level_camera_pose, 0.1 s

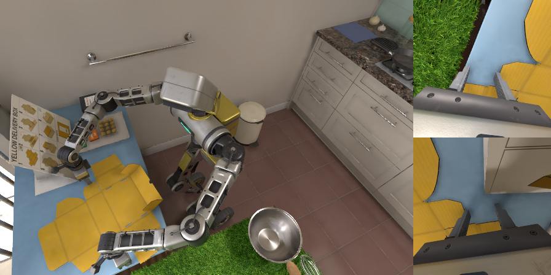R -551 1045 531, 0 100 0, -59 0 81, 55. L -295 1044 185, 0 100 -1, -60 1 80, 55. Base. Camera 1057, 2 80 60, 100 -3 0
R362761383500600500441500581055 L426761296500600499440501580055 B500500500

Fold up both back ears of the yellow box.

R363761382500600500441500580056 L425756298500600500441500580056
